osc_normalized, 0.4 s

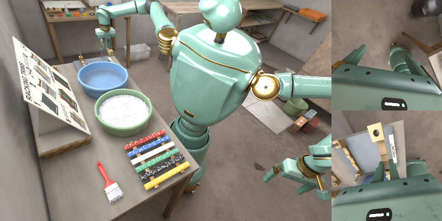R 91 -710 905, 0 1 -100, -94 35 0, 15. L 299 470 936, 1 0 -100, 34 -94 0, 110. Base. Camera 823 215 1520, -63 -33 -70, -59 79 15

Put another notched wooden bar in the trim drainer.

[0.050, -0.012, -0.040, 0.000, 0.000, 0.000, 1.00, 0.000, 0.000, 0.000, 0.000, 0.000, 0.000, -1.00, -0.001, -0.002, 0.001]
